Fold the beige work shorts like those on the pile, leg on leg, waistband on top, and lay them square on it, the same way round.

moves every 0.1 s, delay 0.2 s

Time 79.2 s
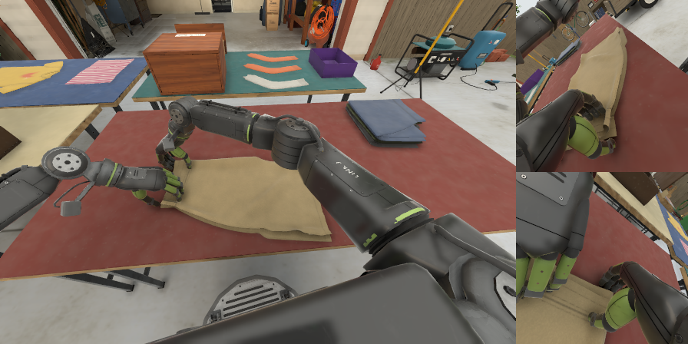C550 R433612350509600499401509508051t515514624i521580625m504579625r488580621l472581609e521561320 L434612315511599503404512474049t515486625i521422625m504422625r488421622l472419609e373569243 E486550

R505501500t500504500i500496500m500495500r500495500l500494500 L505502500i500505500m500505500r500506500l500505500
R505501499t500504500i500496500m500495500r500495500l500494500 L504502500i500505500m500505500r500505500l500505500
R505501499t500504500i500496500m500495500r500495500l500495500 L504502500t500494500i500506500m500505500r500506500l500505500
R505501499t500504500i500496500m500495500r500495500l500495500 L504502500t500493500i500506500m500505500r500506500l500505500
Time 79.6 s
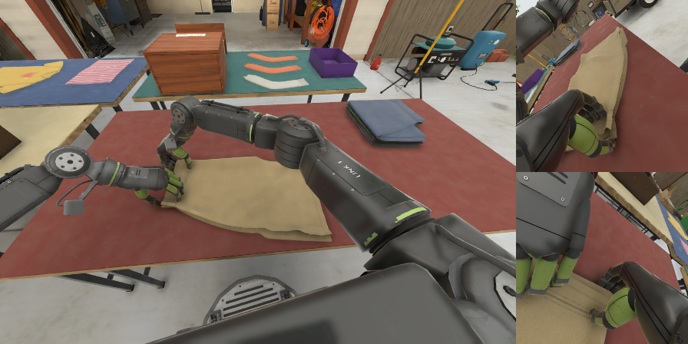C550 R434612350509600499401509508041t515518624i521576625m504573625r488574621l472574609e522561320 L435612315511599503404512474041t515484625i521428626m504427625r488427622l472426609e373569243 E486550

R505501499t500505500i500496500m500495500r500495500l501495500 L505502500t500493500i500506500m500505500r500506500l500505500
R505501499t500505500i500496500m500495500r500495500l501495500 L505502500t500492500i500506500m500505500r500506500l500505500
R505501500t500505500i500496500m500495500r500495500l500495500 L505502500t500491499i500506500m500506500r500506500l500505500
R505500500t500505500i500496500m500495500r500495500l500495500 Lt500491499i500507500m500506500r500506500l500505500
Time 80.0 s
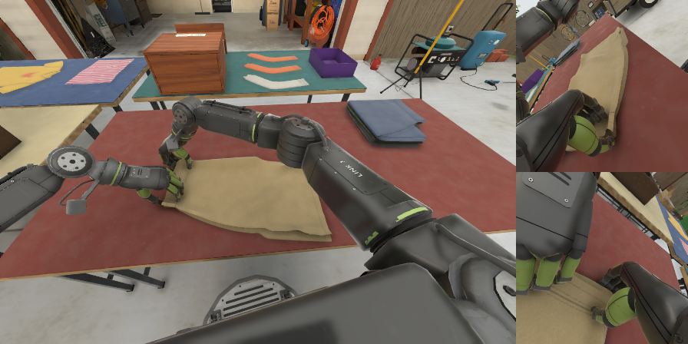C550 R435612350509600499401509508030t515523624i521571625m504566625r488567622l472566609e524561321 L437612315511599503404512474032t515481625i521435626m504433625r488436622l472433609e373569244 E486550

R505500499t500505500i500496500m500495500r500495500l500495500 L504502500t500491499i500507499m500506499r500506500l500505500
R504501499t500505500i500496501m500494500r500495500l500495500 L504501500i500508499m500506499r500506500l500505500
R504501500t500506499i500496500m500494499r500494500l500495500 L503501499t501494500i500508499m500506500r500506499l500505500
R505501500t500506500i500494500m500493499r500494500l500495500 L503501499t501494500m500505500r500506499l500505500
